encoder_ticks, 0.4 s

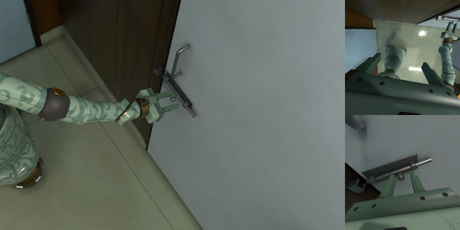R joints 62 34 -114 37 107 29 -11, 673 -423 887, 94 -3 -35, -3 -100 -1, 40. L joints 116 -6 -88 56 155 -128 110, 472 -59 1294, 0 0 -100, 0 -100 0, 110. Torso joints 433. Camera 178 -962 2345, 29 30 -91, 87 -47 12
2751,2430,753,2464,3269,2378,1926,40,3368,1982,1045,2683,3810,594,3295,110,433

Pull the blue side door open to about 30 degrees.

2767,2546,715,2669,3182,2576,1836,40,3368,1984,1045,2685,3809,595,3295,110,433
